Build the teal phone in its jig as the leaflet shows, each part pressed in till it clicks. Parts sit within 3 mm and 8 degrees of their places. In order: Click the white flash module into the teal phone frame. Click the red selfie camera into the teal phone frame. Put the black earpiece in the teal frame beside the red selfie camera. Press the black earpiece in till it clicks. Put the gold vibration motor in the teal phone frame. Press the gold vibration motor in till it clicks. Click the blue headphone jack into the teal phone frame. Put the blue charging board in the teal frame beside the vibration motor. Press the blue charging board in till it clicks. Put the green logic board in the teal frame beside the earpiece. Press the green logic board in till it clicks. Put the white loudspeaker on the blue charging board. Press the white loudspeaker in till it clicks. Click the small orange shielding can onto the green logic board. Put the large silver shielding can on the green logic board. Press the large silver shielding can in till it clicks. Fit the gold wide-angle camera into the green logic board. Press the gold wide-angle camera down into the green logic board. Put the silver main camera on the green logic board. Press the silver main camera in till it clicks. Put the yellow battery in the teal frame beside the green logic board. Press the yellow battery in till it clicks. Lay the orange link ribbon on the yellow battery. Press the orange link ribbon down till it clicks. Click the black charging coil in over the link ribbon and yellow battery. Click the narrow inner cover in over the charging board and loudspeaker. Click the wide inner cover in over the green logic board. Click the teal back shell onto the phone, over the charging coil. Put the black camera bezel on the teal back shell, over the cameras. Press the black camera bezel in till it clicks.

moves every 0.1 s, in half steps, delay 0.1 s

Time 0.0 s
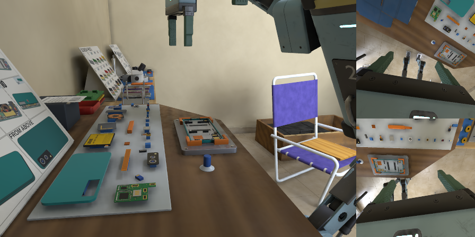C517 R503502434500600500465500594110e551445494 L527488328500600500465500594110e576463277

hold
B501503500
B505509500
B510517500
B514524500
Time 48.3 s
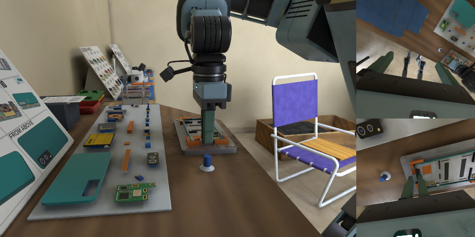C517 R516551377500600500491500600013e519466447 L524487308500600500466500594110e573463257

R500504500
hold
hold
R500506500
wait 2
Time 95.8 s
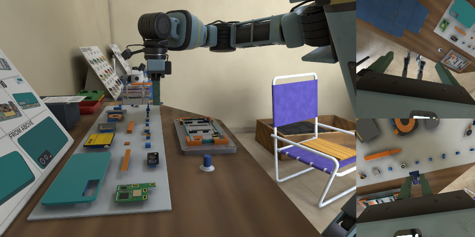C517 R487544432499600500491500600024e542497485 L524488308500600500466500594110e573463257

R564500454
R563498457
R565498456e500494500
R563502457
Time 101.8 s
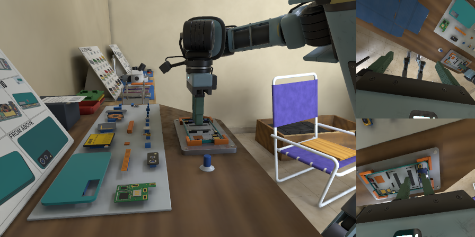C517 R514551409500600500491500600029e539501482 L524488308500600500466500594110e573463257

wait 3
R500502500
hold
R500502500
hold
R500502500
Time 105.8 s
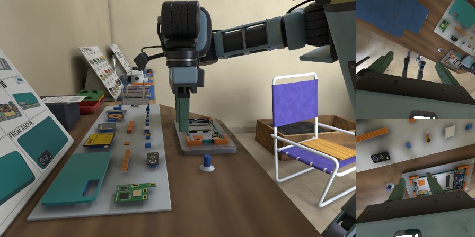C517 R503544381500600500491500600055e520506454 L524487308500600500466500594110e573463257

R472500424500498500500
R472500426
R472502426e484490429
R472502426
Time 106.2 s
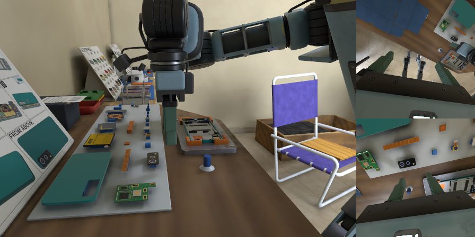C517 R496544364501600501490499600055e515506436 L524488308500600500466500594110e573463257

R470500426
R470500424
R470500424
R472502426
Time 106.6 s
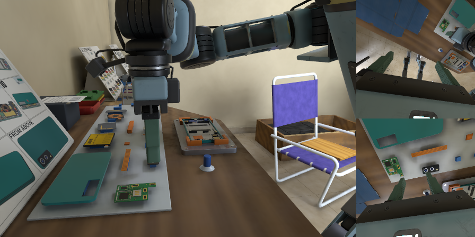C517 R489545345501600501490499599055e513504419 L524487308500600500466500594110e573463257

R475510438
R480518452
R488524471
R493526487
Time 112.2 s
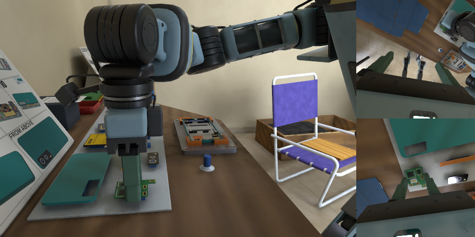C517 R484552331500600500490500599044e515505401 L524488308500600500466500594110e573463257

R509468517e492482521
R514472529
R524482546
R533492559
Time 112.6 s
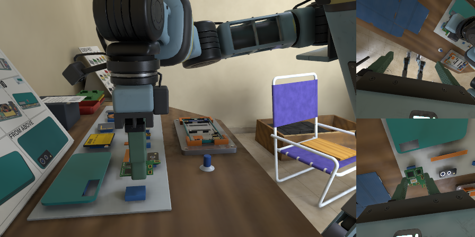C517 R486545336500600500490500600044e514502406 L524487308500600500466500594110e573463257

R538496565
R538496567
R538500567e501490578
R538500567e503482580
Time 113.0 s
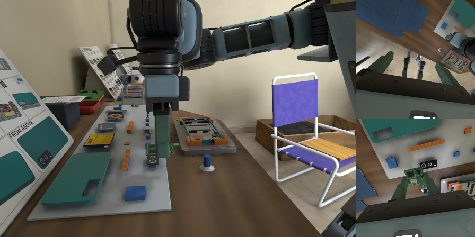C517 R495544351500600500490500599044e513505422 L524488308500600500466500594110e573463257

R538498569e508492576
R540500569e512500573
R540500567
R540500567
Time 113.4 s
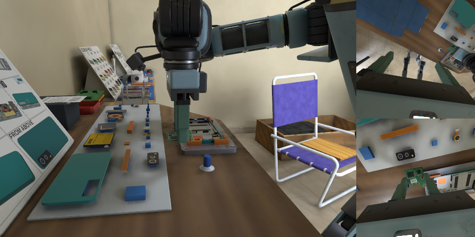C517 R503544366500600500490500599044e514503439 L524488308500600500466500594110e573463257

R538498567
R538502565
R531508558
R524514544
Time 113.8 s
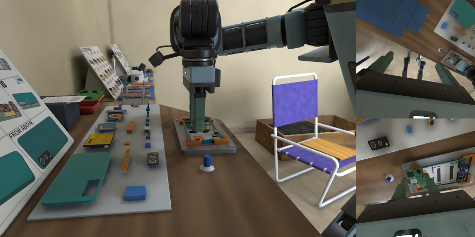C517 R511544380500600500490500599044e519503454 L524487308500600500466500594110e573463257

R516520529
R509524517500502500500
R505522508
R500514502
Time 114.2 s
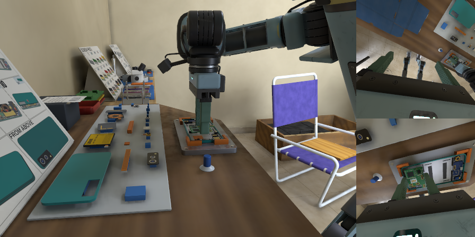C517 R515549386500600500491500600044e523504462 L524488308500600500466500594110e573463257

R498506500
hold
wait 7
R500502500
hold
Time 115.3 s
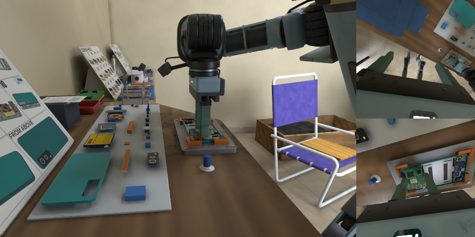C517 R514550386500600500491500600044e524505462 L524488308500600500466500594110e573463257

R500504500
R500504500
R500504498
hold
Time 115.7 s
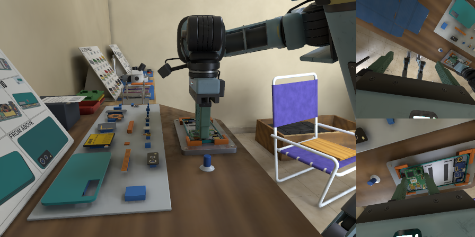C517 R514551386500600500491500600044e524505462 L524488308500600500466500594110e573463257

R502502500
hold
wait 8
R498500500
hold
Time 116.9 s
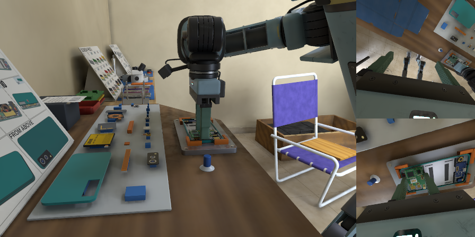C517 R515551386500600500491500600044e524505462 L524488308500600500466500594110e573463257

hold
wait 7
R500500502
hold
hold
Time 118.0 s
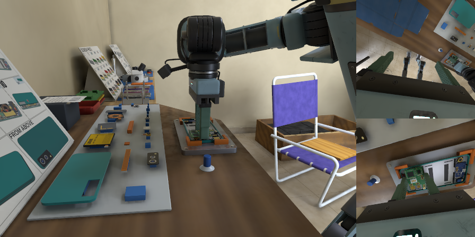C517 R514551386500600500491500600044e524505462 L524488308500600500466500594110e573463257

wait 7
R500500498
hold
hold
R502500500
hold
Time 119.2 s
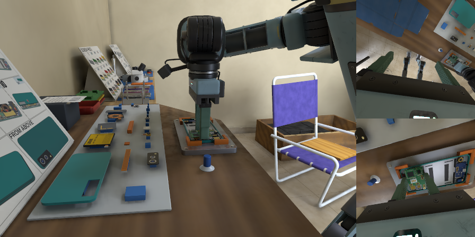C517 R514551386500600500491500600044e524505462 L524488308500600500466500594110e573463257

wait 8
R498500500
hold
hold
hold
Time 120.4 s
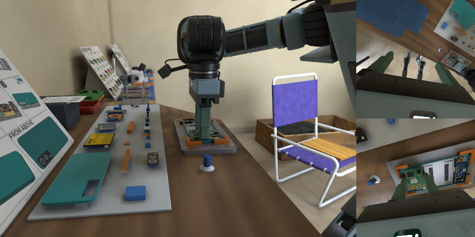C517 R514551386500600500491500600044e524505462 L524488308500600500466500594110e573463257

hold
hold
hold
hold
hold
R500500500500500498505
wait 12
R500498504
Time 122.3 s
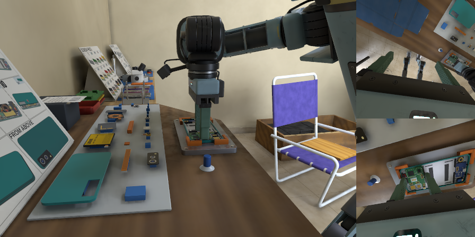C517 R514551386501600500491500600049e524505462 L524488308500600500466500594110e573463257

R499498506
R499498508
R499500512
R497500514
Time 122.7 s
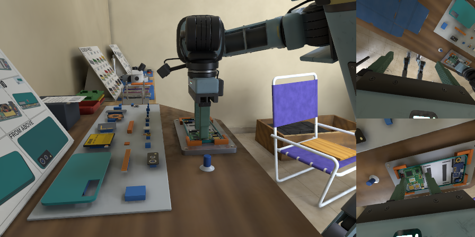C517 R514551387501600500491500600049e524505463 L524488308500600500466500594110e573463257

R497500516
R497500516500498500500
R497500516
R499500514
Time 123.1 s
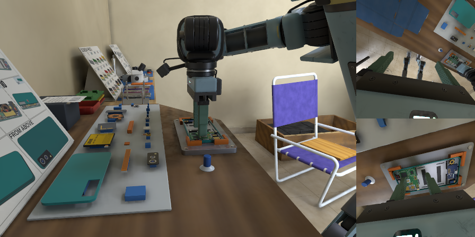C517 R514551391501600500490500600049e526505466 L524488308500600500466500594110e573463257

R499502512
R499502510
R499502506
R500504502
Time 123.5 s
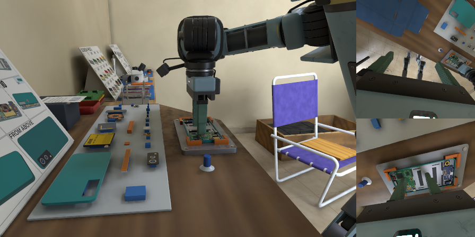C517 R513551393501600500490500600049e528504469 L524488308500600500466500594110e573463257

hold
hold
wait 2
R500502500
hold
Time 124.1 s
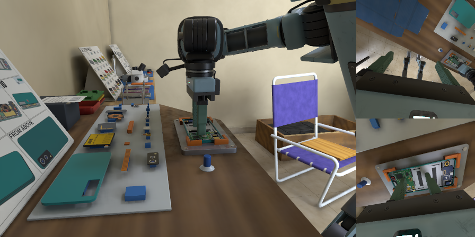C517 R513551393501600500490500600049e528504469 L524488308500600500466500594110e573463257

hold
R500504500
hold
hold
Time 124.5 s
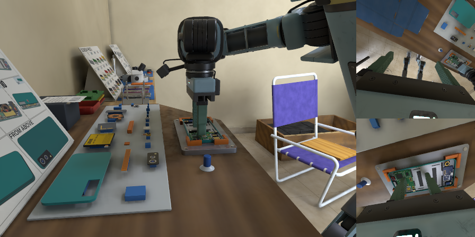C517 R513552393501600500490500600049e528504469 L524487308500600500466500594110e573463257

hold
R500504500
hold
hold
R498506500
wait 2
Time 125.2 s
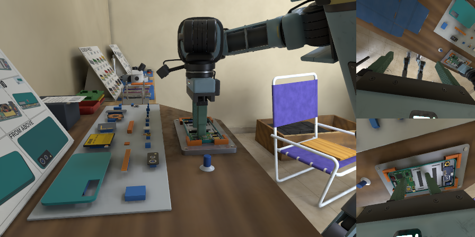C517 R513552393501600499490501599049e528504469 L524487308500600500466500594110e573463257

hold
R500508500
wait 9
R500504502
R498496502
R496484502
R493474507502500502497
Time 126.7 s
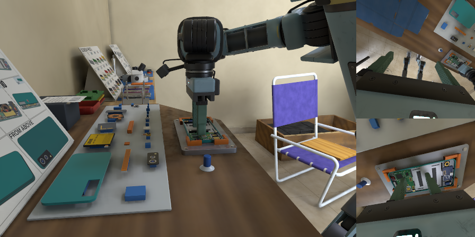C517 R513551394501600500490500600049e528504469 L524488308500600500466500594110e573463257

R483472515e503480510
R472476526500500500497e507476513
R457486538
R446496547500500500497
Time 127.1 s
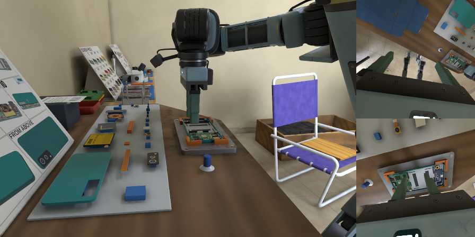C517 R510546397500600500490500600044e529500471 L524487308500600500466500594110e573463257

R442500553
R442502553500500500497
R442502553
R442500553500500500497
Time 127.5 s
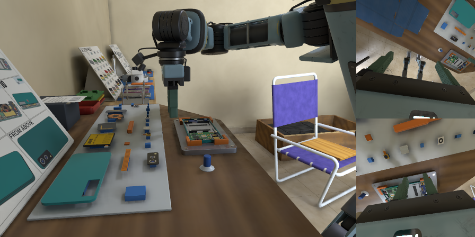C517 R496546409501600500490500599038e533499476 L524487308500600500466500594110e573463257

R442500551
R444500549500500502497
R452506544
R463514535502500502497
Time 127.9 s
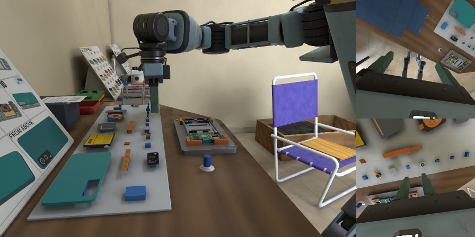C517 R485546419501600500490500599032e534498478 L524487308500600500466500594110e573463257

R476522522
R485524511500500500497
R495520506
R498514502500502500497
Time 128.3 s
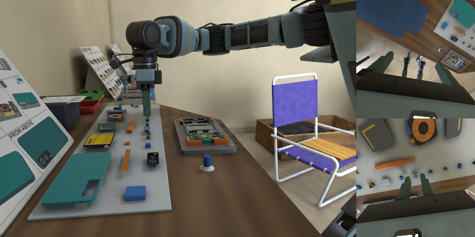C517 R478550425501600500490500599026e534499478 L524488308500600500466500594110e573463257

R500506500
hold
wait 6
R500502500
hold
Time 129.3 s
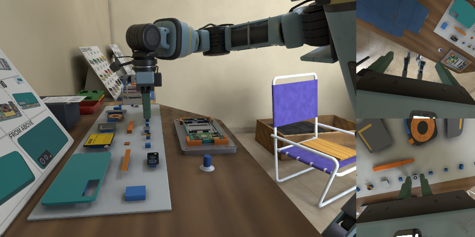C517 R478552425500600500491500600023e535500478 L524488308500600500466500594110e573463257

R500502500
R500504500
R500506498
hold
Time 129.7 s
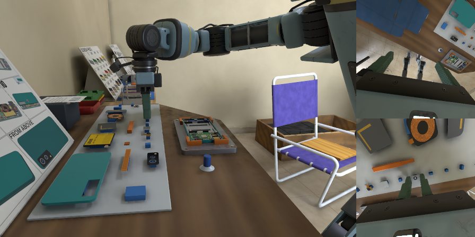C517 R478552425500600500491500600023e535500478 L524488308500600500466500594110e573463257

R500502500
R500502500
hold
hold
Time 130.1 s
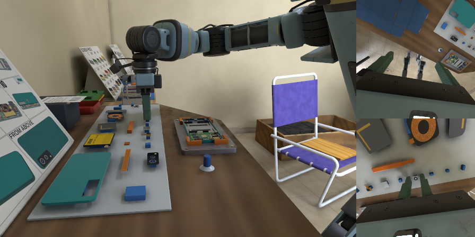C517 R478553425500600500491500600023e534500478 L524488308500600500466500594110e573463257

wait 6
R500500500500500502497
hold
hold
R500500500500500500497
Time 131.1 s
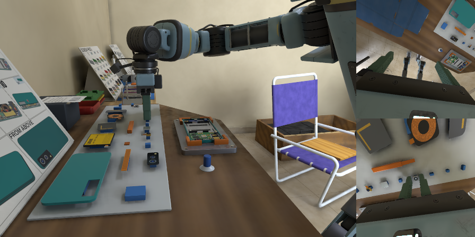C517 R478553425500600500491500600020e535500478 L524488308500600500466500594110e573463257

hold
R500500500500500500497
hold
R500500500500500500497
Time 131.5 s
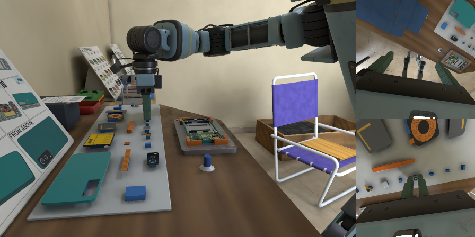C517 R478553425500600500491500600013e535500478 L524488308500600500466500594110e573463257

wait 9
R500494500
R500488500e500488502
R504478500
R510472499
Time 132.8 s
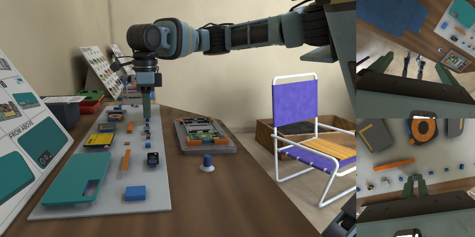C517 R478551425499600500491500600013e535499478 L524487308500600500466500594110e573463257

R524472494
R537476487
R555484481
R570494478
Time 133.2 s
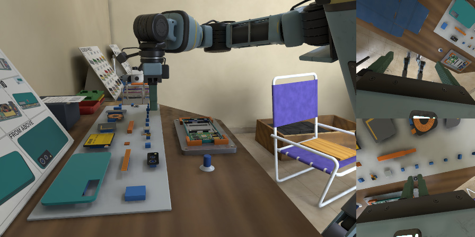C517 R485545423499600500491500600013e536497480 L524488308500600500466500594110e573463257

R576498476
R576498478
R574500478
R572500478
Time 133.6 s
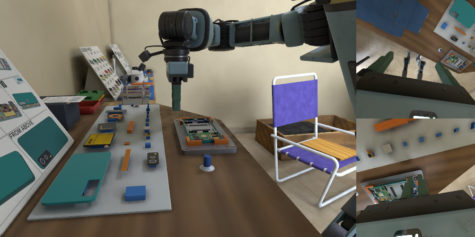C517 R500545418499600501491499600013e540496484 L524488308500600500466500594110e573463257

R564504479
R551510484
R533518489
R520522494498502498500
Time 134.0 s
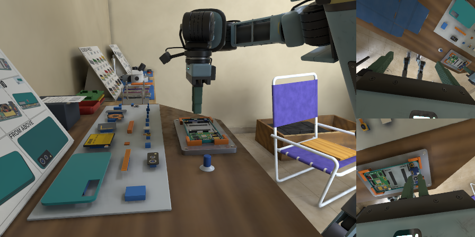C517 R514546414499600500491499600013e542496485 L524488308500600500466500594110e573463257

R508520497
R502514500
R500508500
hold
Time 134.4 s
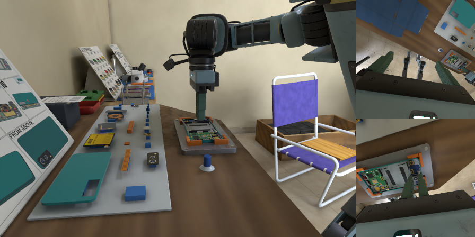C517 R516550413500600500492500600013e543497486 L524488308500600500466500594110e573463257

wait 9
R500502498
hold
R500502500
R500502500
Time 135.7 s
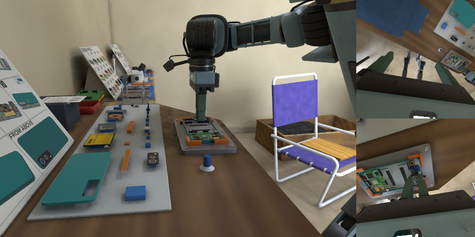C517 R516551413500600500492500600013e543497486 L524488308500600500466500594110e573463257

R500504500502500500500
hold
hold
hold
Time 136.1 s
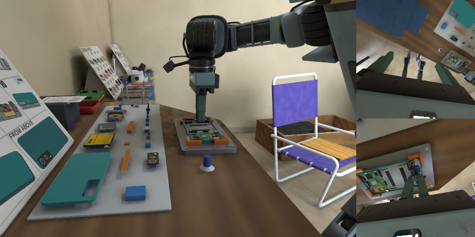C517 R516551413500600500492500600013e543498485 L524488308500600500466500594110e573463257

hold
hold
hold
hold
hold
R500500500500500500506
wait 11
R500498500
R500496498
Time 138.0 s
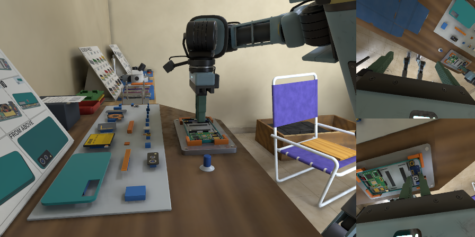C517 R516551413500600500492500600019e543498485 L524488308500600500466500594110e573463257

R500496496
R501498492500498500500
R501500490
R501500490
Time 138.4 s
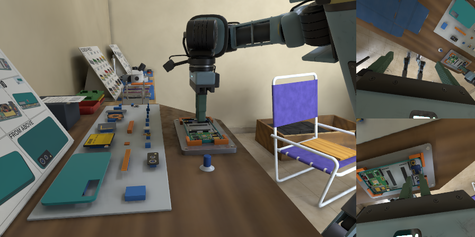C517 R516550412500600500491500600019e542498485 L524488308500600500466500594110e573463257

R501498490
R501500492
R499500494
R500502496
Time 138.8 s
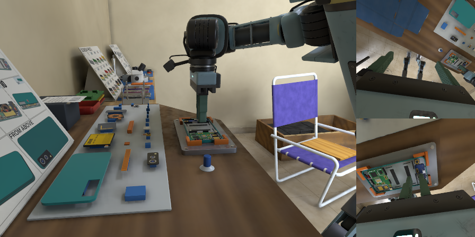C517 R516550410500600500491500600019e540499483 L524488308500600500466500594110e573463257

hold
hold
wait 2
R500502500
hold
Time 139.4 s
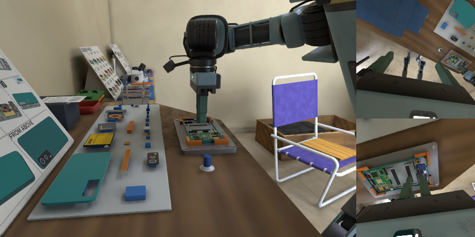C517 R516551410500600500491500600019e540499483 L524488308500600500466500594110e573463257

R500502500
hold
R500502500
hold
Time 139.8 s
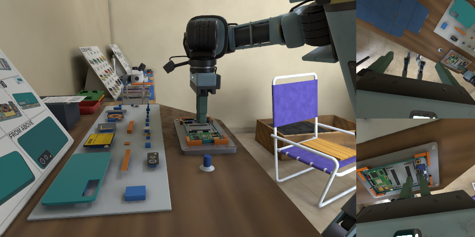C517 R516551410500600500491500600019e540499483 L524488308500600500466500594110e573463257

hold
R500502500
R500502500
hold
R500502500
R500504500
Re500492502
hold
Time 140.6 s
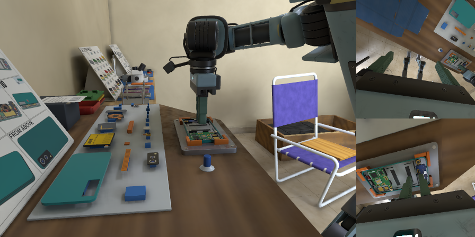C517 R516551410500600500491500600019e540499483 L524487308500600500466500594110e573463257

R500506500
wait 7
R500500500
R500494500
R498480498
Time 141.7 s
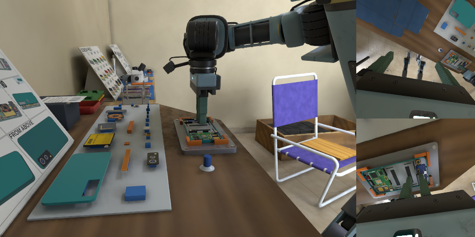C517 R516551410500600501491499600019e540498483 L524488308500600500466500594110e573463257

R496468496498500500503
R485468491
R471474484
R454486474
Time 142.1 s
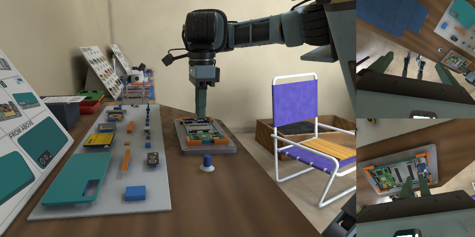C517 R516546409500600500491500600019e539497482 L524487308500600500466500594110e573463257

R441498467
R435504463
R433504462
R432504460
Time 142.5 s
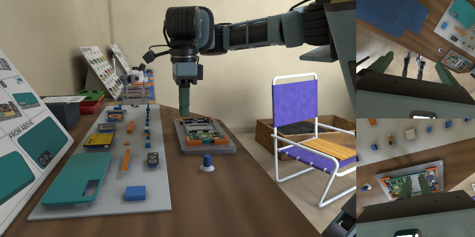C517 R503544402501600500491500600022e531500473 L524488308500600500466500594110e573463257

R432506460e463502445
R432506460
R433504462
R433504462
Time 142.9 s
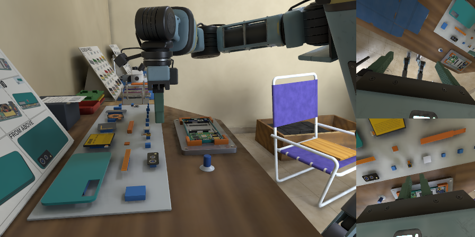C517 R488545393501600500491500600022e522501461 L524488308500600500466500594110e573463257

R435506461
R447514466
R460522475
R475526486
